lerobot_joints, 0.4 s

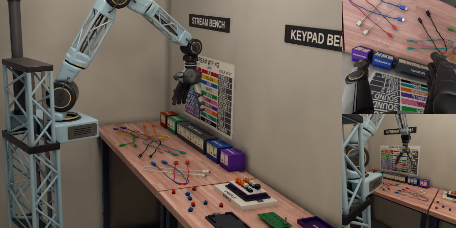R joints 32 24 23 106 -12 52 -94, 661 -146 280, 0 0 -100, 0 100 0, 152, tips 0 -92 176, 30 90 178, 0 90 178, -30 90 178. Torso joints 584. Base. Camera -911 -2156 818, 57 79 -23, 81 -59 1
{"j1.pos": 32.1, "j2.pos": 24.2, "j3.pos": 23.2, "j4.pos": 105.8, "j5.pos": -11.7, "j6.pos": 52.4, "j7.pos": -93.6, "grip.pos": 100, "thumb_x.pos": 0.0, "thumb_y.pos": -92.3, "thumb_z.pos": 176.1, "index_x.pos": 30.3, "index_y.pos": 90.1, "index_z.pos": 178.2, "middle_x.pos": 0.0, "middle_y.pos": 90.1, "middle_z.pos": 178.2, "ring_x.pos": -30.3, "ring_y.pos": 90.1, "ring_z.pos": 178.2, "t1.pos": 584.0, "forward.pos": 0.0, "left.pos": 0.0, "turn_left.pos": 0.0}

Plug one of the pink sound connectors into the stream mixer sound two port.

{"j1.pos": 32.2, "j2.pos": 24.1, "j3.pos": 23.3, "j4.pos": 105.8, "j5.pos": -11.7, "j6.pos": 52.4, "j7.pos": -93.6, "grip.pos": 100, "thumb_x.pos": 0.0, "thumb_y.pos": -92.3, "thumb_z.pos": 176.1, "index_x.pos": 30.3, "index_y.pos": 90.1, "index_z.pos": 178.2, "middle_x.pos": 0.0, "middle_y.pos": 90.1, "middle_z.pos": 178.2, "ring_x.pos": -30.3, "ring_y.pos": 90.1, "ring_z.pos": 178.2, "t1.pos": 584.0, "forward.pos": -8.8, "left.pos": 0.0, "turn_left.pos": 0.0}
